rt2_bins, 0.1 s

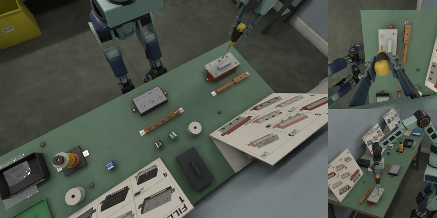R 421 328 219, 1 0 -100, 97 25 1, 31. Base. Camera 681 -218 701, -26 21 -94, 52 85 5

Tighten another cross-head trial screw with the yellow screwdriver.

0 129 128 128 127 127 170 210 128 128 128
